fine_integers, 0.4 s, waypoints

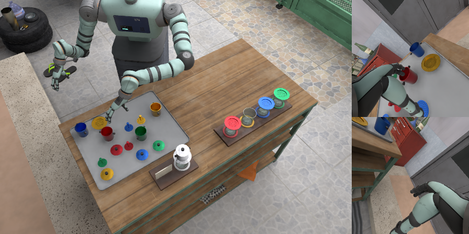R 425 -368 794, 0 0 -100, 94 -33 0, 81, tips 13 -10 103, 18 89 104, 3 90 105. L 631 19 855, -3 3 -100, -76 64 5, 81, tips 4 -1 105, 18 -110 90, 3 -106 101. Base. Camera 1384 381 1961, -57 -6 -82, -11 99 0
42479,-36752,79386,-25621,-18125,18,8060,1263,-1035,10330,1782,8898,10428,340,8963,10528,63143,1915,85514,13185,-28321,-653,8060,370,-128,10514,1768,-10992,8982,301,-10625,10141,0,0,0

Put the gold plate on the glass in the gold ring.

42486,-36795,79359,-25628,-18147,-30,8060,1258,-1031,10331,1785,8896,10429,337,8961,10529,63329,-8039,83516,9586,-29843,-525,8060,364,-143,10508,1775,-10923,9045,304,-10547,10136,-15,28,-1
